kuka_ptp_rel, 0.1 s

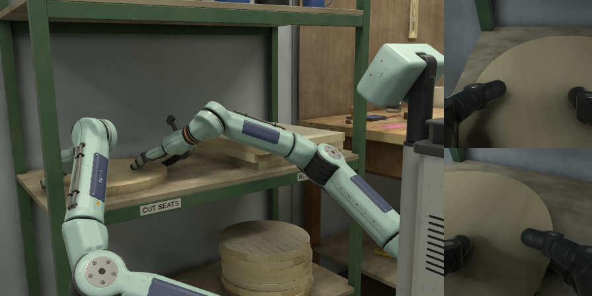R joints -16 57 73 62 -129 85 118, 730 214 861, 80 31 -51, 34 -94 -4, 74, tips 0 -67 177, 15 12 175, -15 47 180. L joints 61 54 119 81 -125 88 90, 738 463 860, 87 0 -49, 3 -100 5, 95, tips 0 70 177, 15 -23 178, -15 -72 180. Torso joints 10. Camera -538 780 1162, 82 -54 -19, -55 -84 -3

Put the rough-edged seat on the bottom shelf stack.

R: PTP_REL {A1 -0.41, A2 -0.13, A3 0.13, A4 -0.65, A5 0.41, A6 -0.03, A7 -0.60}
R: GRIP(66.7)
R: SET_thumb({thumb_x 0.0, thumb_y -2.5, thumb_z -0.4})
L: PTP_REL {A1 -0.18, A2 -0.35, A3 0.33, A4 -0.34, A5 0.91, A6 0.18, A7 -0.95}
L: GRIP(71.8)
